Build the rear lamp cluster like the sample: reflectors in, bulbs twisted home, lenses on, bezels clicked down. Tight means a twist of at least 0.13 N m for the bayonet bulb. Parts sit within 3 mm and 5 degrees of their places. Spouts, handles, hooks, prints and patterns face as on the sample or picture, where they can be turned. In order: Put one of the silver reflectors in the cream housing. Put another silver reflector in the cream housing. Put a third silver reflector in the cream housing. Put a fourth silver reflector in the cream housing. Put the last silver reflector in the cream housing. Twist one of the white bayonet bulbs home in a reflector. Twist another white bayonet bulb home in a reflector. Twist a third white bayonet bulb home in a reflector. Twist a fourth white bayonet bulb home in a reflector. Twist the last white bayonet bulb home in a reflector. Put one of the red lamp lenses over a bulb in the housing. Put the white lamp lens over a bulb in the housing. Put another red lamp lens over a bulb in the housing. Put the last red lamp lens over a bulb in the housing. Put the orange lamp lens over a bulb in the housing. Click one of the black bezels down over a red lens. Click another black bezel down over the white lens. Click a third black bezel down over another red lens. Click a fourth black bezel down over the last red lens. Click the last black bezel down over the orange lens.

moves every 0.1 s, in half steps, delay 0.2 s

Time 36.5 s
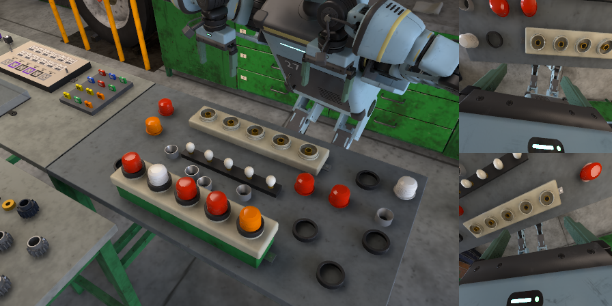C543 R484646495500600501426499567110e446607559 L555644457500600500425500566110e618607415

hold
B505500506
B518500519
B530500532
B534500536
B526500528
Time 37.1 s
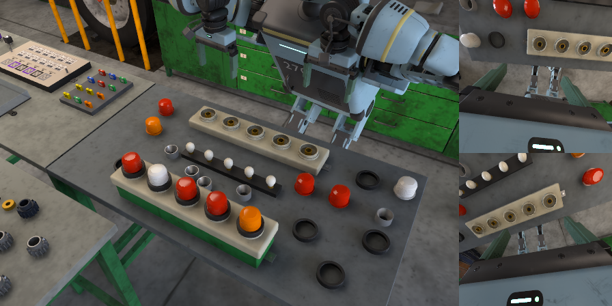C543 R482646486500600501422499563110e441607547 L556644452500600500422500562110e620607412

B512500512
hold
hold
hold
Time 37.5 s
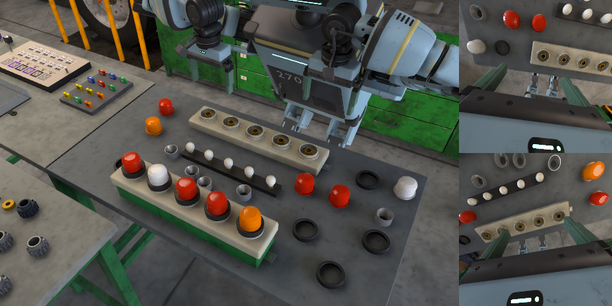C543 R480646475500600501419499559110e436607535 L555644444500600500419500558110e622607409

hold
hold
hold
R488506498500504500460 L487504496500500500460
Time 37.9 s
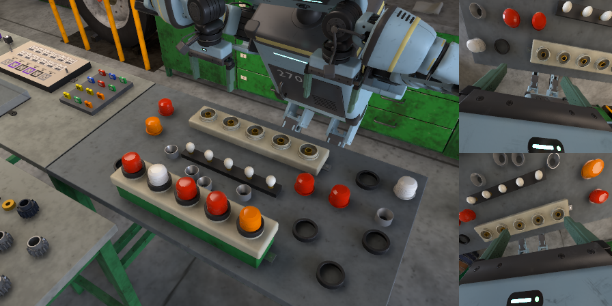C543 R480646475500600501419499559110e436607535 L555644445500600500419500559110e622607410

R468516490500508500460 L470510486500500500460
R443532482500510500460 L446518473500500500460
R426546476500514500465 L427524466500500500470
R420558475500516500500 L416530461
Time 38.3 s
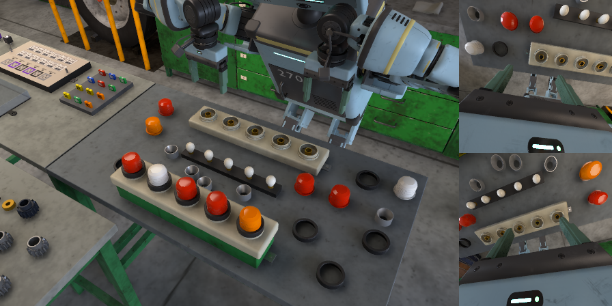C543 R474650473500600501422499563079e434610537 L549646442500600500419500559073e617608408

R420564475498514500500e484534512 L414534460e433512497
R426570476498514500500e487534510 L413540458e437516497
R432578477500514500500e488538504 L416542459e435520499
R439586480500516502500 L418548461e436524501
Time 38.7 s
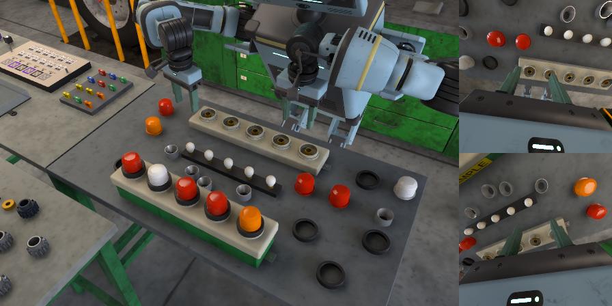C543 R457664468500600501430500571058e431618539 L531654433501600500419500558057e602611407

R447590483498516502500 L420552461e438526503
R462592487498514500500 L422560462e440530504
R477590493500514500500 L429566466498500502500
R487572496500512500500 L435576471
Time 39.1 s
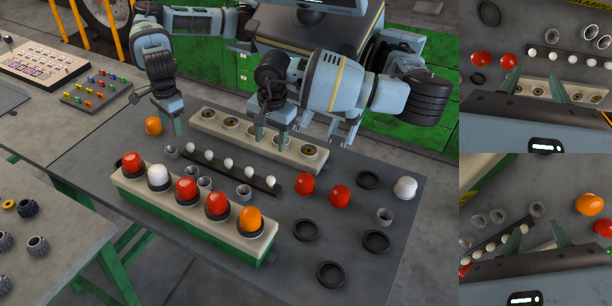C543 R446683464500600501438499579058e429627538 L513665424501600500419500558057e588617408

R496546499498508500500 L446582475
R500522500498504500500 L461586481
L474584487e476540501
L487568494
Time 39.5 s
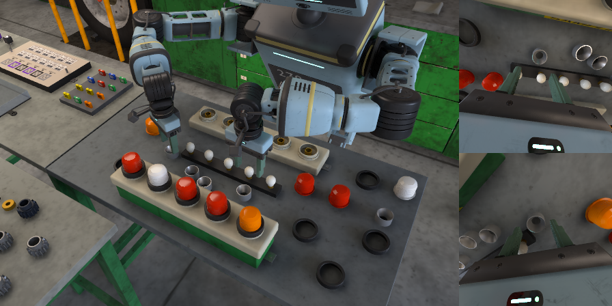C543 R444695464500600500444500583058e428632538 L502683419501600500419501558057e578627409

L495542497
L500520500
hold
L500500500
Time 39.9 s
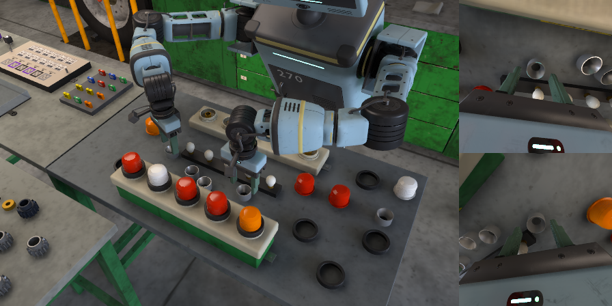C543 R444695464500600500444500583058e428633538 L500693418500600500419500558057e576632409

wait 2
L500506502
L500514502
L500520502
L500520500
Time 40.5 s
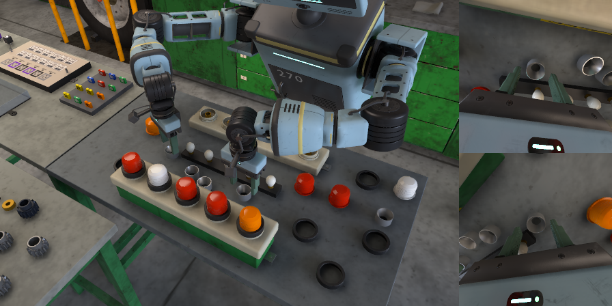C543 R444695464500600500444500583058e428633538 L500695418500600500419500558057e576633408

L500514500
L500508500
hold
hold
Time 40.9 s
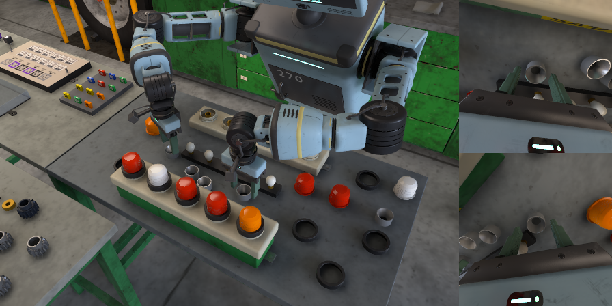C543 R444695464500600500444500583058e428633538 L500698418500600500419500558057e576634408

L500500500500500500479
hold
hold
hold
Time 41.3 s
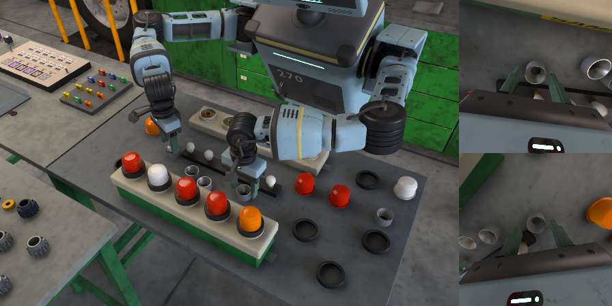C543 R444695464500600500444500583058e428633538 L500698418500600500419500558041e576634408

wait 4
L500482500
L500460502
L501432510e503460504
L505412523500498500500e501448508
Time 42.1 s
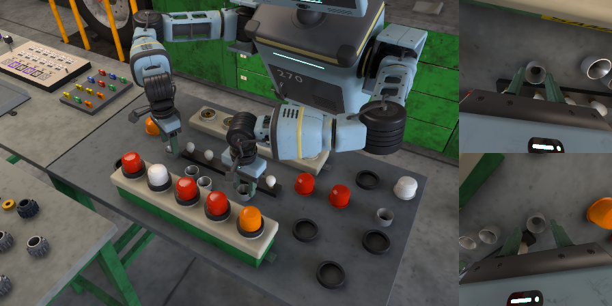C543 R444695464500600500444500583058e428633538 L500695418500600500419500558040e576633408

L508408543e501448510
L513420565e498452512
L518440584
L520464598
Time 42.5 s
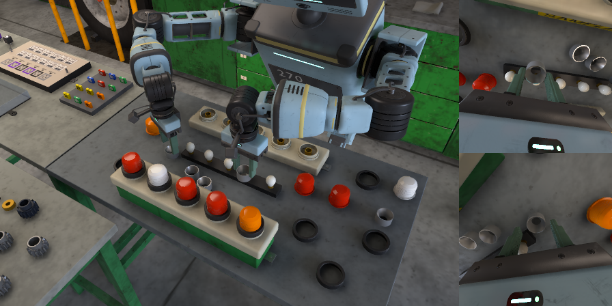C543 R444695464500600500444500583058e428633538 L501677425500600499418500558040e577621410

L521488606
L521506606e476484517
L521520606e471488520
L520530602e467494521
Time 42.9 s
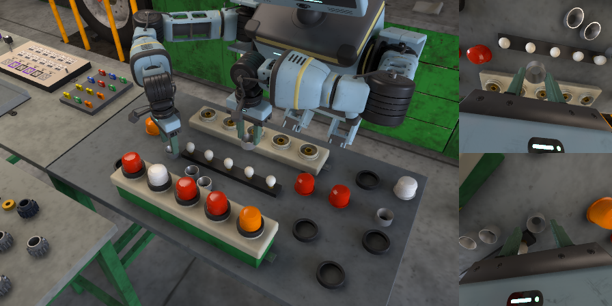C543 R444695464500600500444500583058e428632538 L505671447500600499418500558040e574617414

L520542596e459508522
L518548586e459512522
L512546557
L506536525
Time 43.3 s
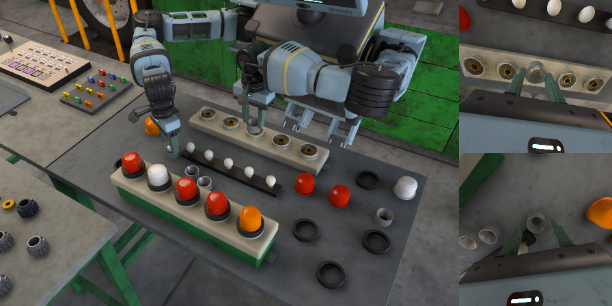C543 R444694464500600500444500583058e428632538 L509678469500600499418500558040e565617418

L503520506
hold
L500500500500498500500
hold
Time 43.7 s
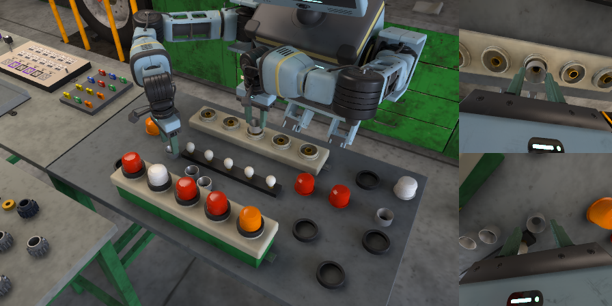C543 R444695464500600500444500583058e428632538 L511685475500600499418500558040e563619419

hold
hold
R500508502 L498504500
R501514504 L496508503
R500518502 L498510502
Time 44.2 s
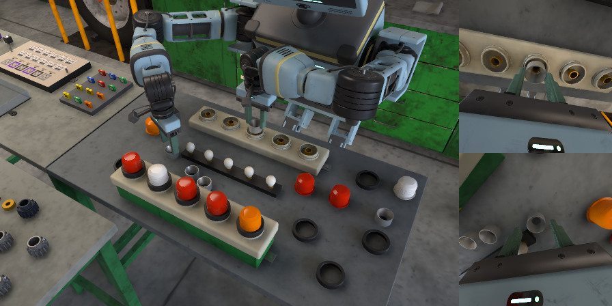C543 R444695464500600500444500583058e428633538 L510685475500600499418500557040e563619419

R500518502 L500510500
R500516500 L500516500
R500508500500500500479 L500518500
L500516500
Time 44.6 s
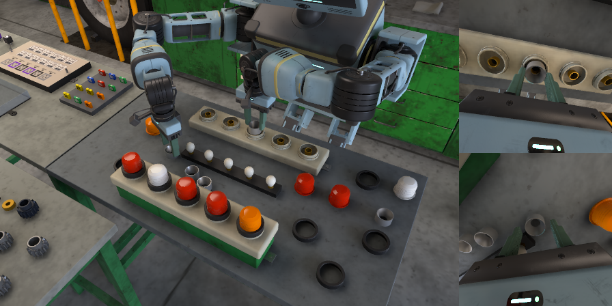C543 R445699464500600500444500583058e428635539 L510687475500600499418500557040e562621419

L500512500
hold
hold
L500506500
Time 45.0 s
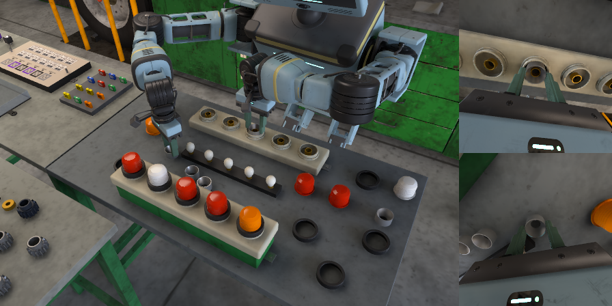C543 R445699464500600500444500583040e428635538 L510690475500600499418500557040e562622419

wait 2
R502484502 L500504500500500500512
R507464507500496500500 L500500500
R522444527500494500500 L500484498
R541436551502492500500e497468537 L499468492
R554442569500490500500e497468549 L492452471
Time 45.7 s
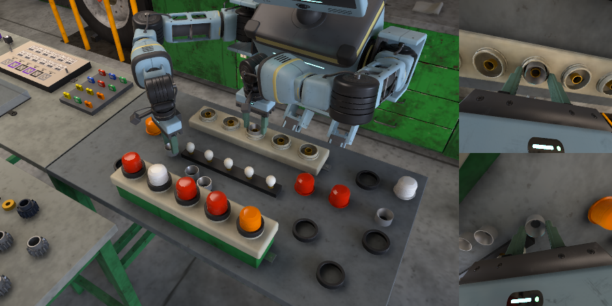C543 R446694466500600500442500581040e427632541 L510690475500600499418500557052e562622419

R562458580500490500500e496478557 L484446446
R567474586502492500500e497488553 L479454424
R568484585502492500500e497494551 L476464413
R568496585502492498500e498500547 L475476409500498500500
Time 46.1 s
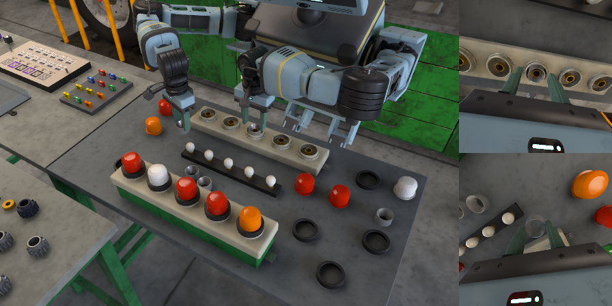C543 R458683481499600500437500577040e426627553 L508680467499600499418500557052e568618416

R564508580502492498500e499504538 L476484415
R542522555502492500500e501508518 L481492434
R520528526502494500500e499514504 L488498457
R507520509e498508502 L493500479
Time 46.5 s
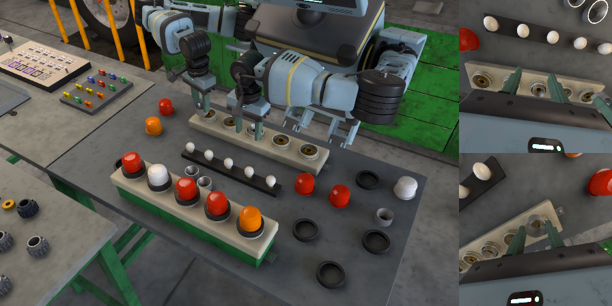C543 R471682499499600500432499573040e426627560 L503675448500600500417500556052e573619413

R502508502
hold
hold
hold
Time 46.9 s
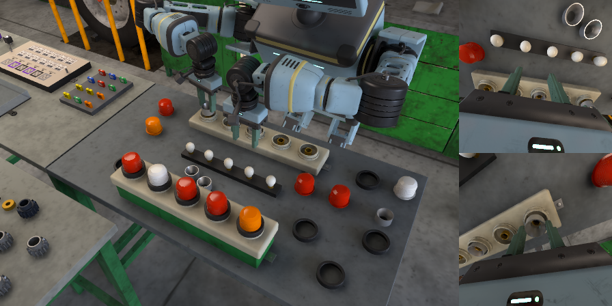C543 R473686500499600501430499572040e426628561 L502675444500600500417500556052e573619413

R498504502
R498508502
R500510502
R500512500
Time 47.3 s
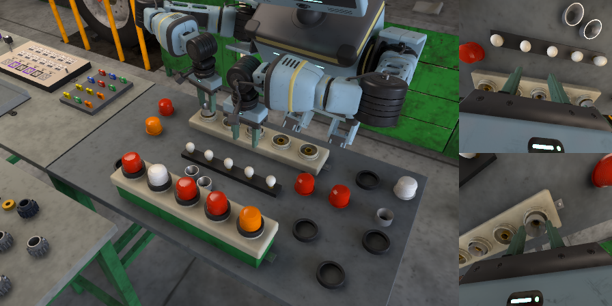C543 R473686501499600501430499572040e426629561 L502675444500600500417500556052e573619413

R500516500
R500518500
R500518500
R500512500
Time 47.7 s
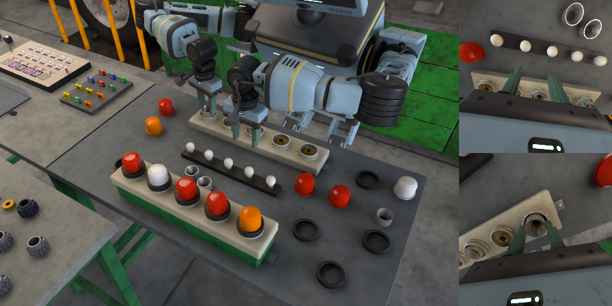C543 R473689501499600501430499572040e426630561 L502675444500600500417500556052e573619413

R500506500
hold
hold
R500502500500500500511 L500484500500494500506
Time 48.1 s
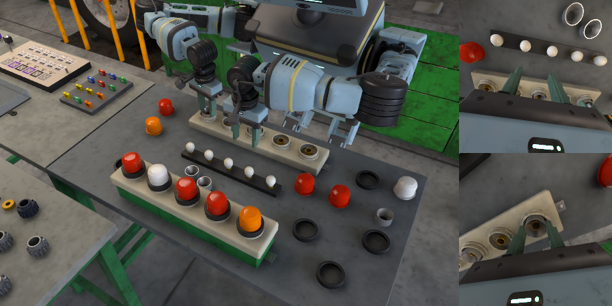C543 R473691501500600501430499572040e426631561 L502674444500600499417500556052e573619413

R500498500 L500464498500486498500
R500484500 L498436498500478500500
R498464498 L489416495500474500500e499452520
R492440485 L468420484500472500500
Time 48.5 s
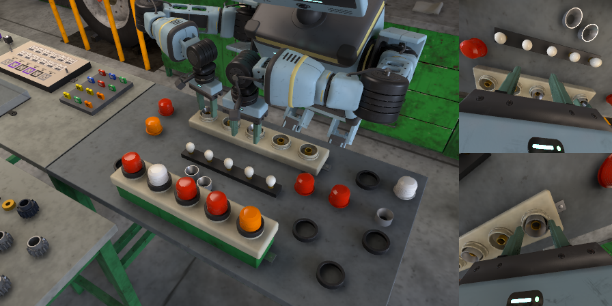C543 R473690501500600500430499572051e426631561 L502667443500600499412500548058e573615414

R484428474e507462489 L444446472500472500500
R479448469500498500500 L430496461500472500500
R480472471 L425540458500472500500
R487490482 L430570461500472500500
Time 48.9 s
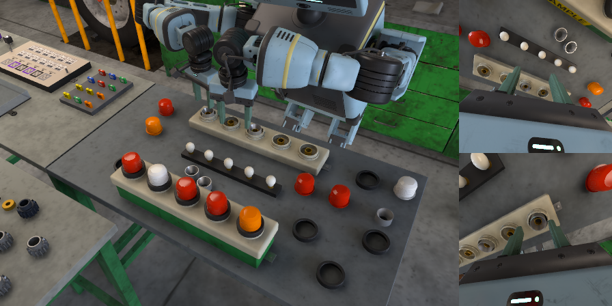C543 R470677496499600500430499572051e427624559 L491656438500600500404500528058e566610421

L437580466498472500500
L446590473498472500500
L454594476500472502500e458548520
L465598481500472502500
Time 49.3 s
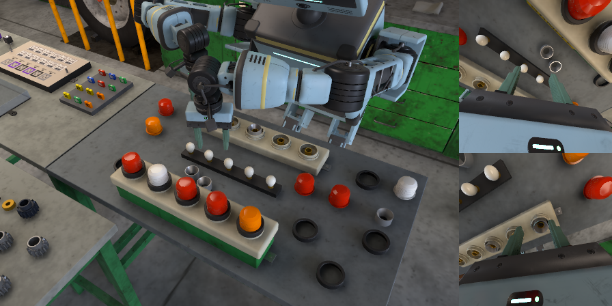C543 R468676494499600500430499571051e427624558 L478672431501600500400501507058e554621426

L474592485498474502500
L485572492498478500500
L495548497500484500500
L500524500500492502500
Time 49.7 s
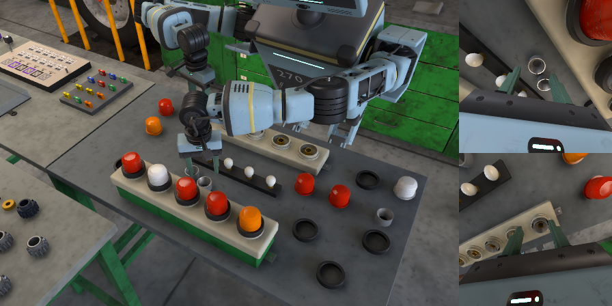C543 R468676494499600500430499571051e427624558 L472691427501600500401501488058e549631429

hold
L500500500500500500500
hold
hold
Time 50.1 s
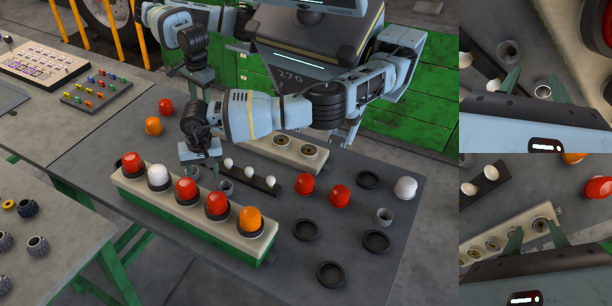C543 R468676494499600500430499571051e427624558 L472694427500600500401500484058e549633428

hold
R498500486500508500506 L506484499500502500500
R496502468500518500500 L516470496500506500500
R494504444500528500500 L548468485500510500500
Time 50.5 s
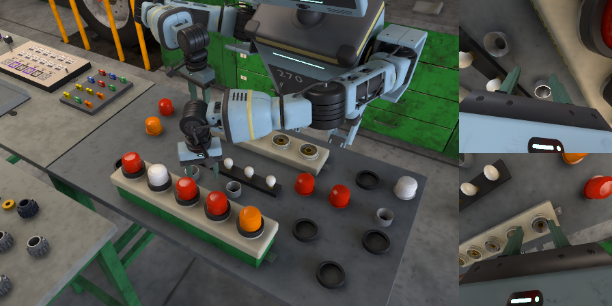C543 R468676493499600500432499573052e427624557 L472693427501600500401501485058e549632428

R493504422500534500500 L584476476500514500500e580464436
R493506408500538500500 L603484469500514500500
R490506402500538500500e517490421 L609488469502514500500
R488506403500538500500e521490422 L609490469502514498500
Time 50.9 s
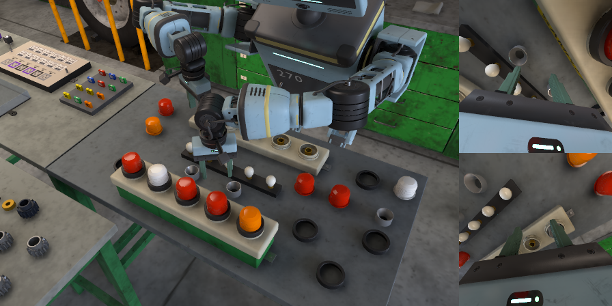C543 R466677477500600501451499587057e428623543 L488687423500600499400500494058e564625416

R489506405498538500500e526492424 L609492469500514498500
R490508402498538500500 L609494469500516500500
R490508402498538500500 L609496469502516500500
R488510403498538500500 L609496469502514498500
